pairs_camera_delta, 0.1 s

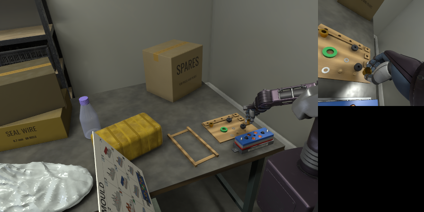R 450 70 1113, 7 85 52, 6 -53 85, 13, tips 13 27 104, 21 55 105, 5 52 104, -9 35 48, -18 35 43. Base. Camera 741, -7 -85 -52

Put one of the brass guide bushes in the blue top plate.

position x=+18 y=+12 z=-50 rotation rx=-0.2 ry=+3.8 rz=+2.1 grip=-13 thumb thumb_x=+2 thumb_y=+16 thumb_z=-6 index index_x=-2 index_y=-10 index_z=-3 middle middle_x=-1 middle_y=-6 middle_z=-3 ring ring_x=+0 ring_y=+0 ring_z=+0 little little_x=+0 little_y=-1 little_z=+1 | base forward=+0 left=+0 turn_left=+0.0
